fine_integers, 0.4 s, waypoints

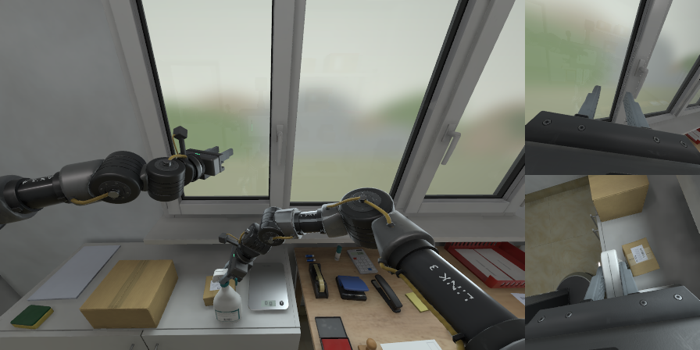R 548 128 1047, 0 58 -82, 100 1 0, 25. L 677 119 1451, 92 -40 0, -40 -92 -1, 42. Camera 143 0 1626, 90 -1 -43, -1 -100 0
54805,12760,104712,-18659,-18785,-5956,2495,67737,11870,145056,19991,-4309,19981,4178

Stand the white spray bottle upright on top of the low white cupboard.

54615,11921,106221,-18655,-18776,-5949,7000,67714,11830,145086,20001,-4302,19994,4178
